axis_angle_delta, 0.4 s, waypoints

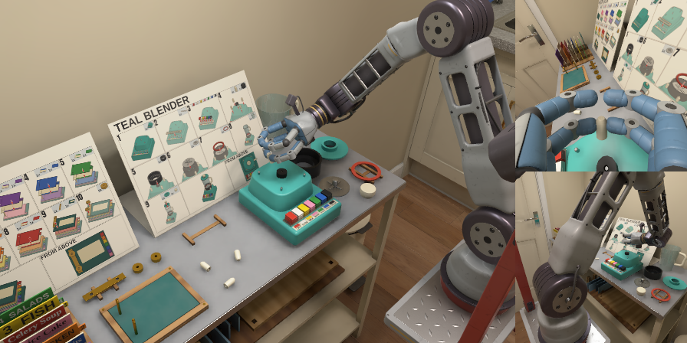R 837 185 179, 17 93 -34, 92 -27 -28, 5, tips 19 -11 130, 18 11 131, -18 12 131, -18 -12 131. Base. Camera 139 881 924, 56 -54 -63, -68 -73 2

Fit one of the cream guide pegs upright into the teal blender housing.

position: 1.4 -6.7 -1.6; rotation: 0.62 -0.77 0.15 23.3; gripper: 0.5; thumb: 0.0 0.0 0.0; index: 0.0 0.0 -0.1; middle: 0.0 -0.9 -0.5; ring: 0.0 0.9 -0.5
base: 0.0 0.0 0.0
